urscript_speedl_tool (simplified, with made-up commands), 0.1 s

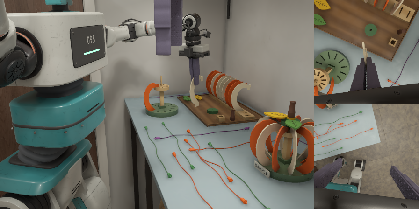R 24 55 547, 0 100 0, -21 0 -98, 128. L 161 293 1231, 8 100 6, 71 -2 -71, 3. Base. Camera 459, -1 30 95, 100 2 0

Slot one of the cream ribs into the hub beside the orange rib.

right: speedl(in_tool([0.000, 0.000, 0.000, 0.00, 0.00, 0.00]), a=5)
right: rq_move(0)
left: speedl(in_tool([-0.144, -0.219, -0.015, 0.03, 0.08, -0.63]), a=5)
left: rq_move(254)
set_base([0.000, 0.000, 0.00])
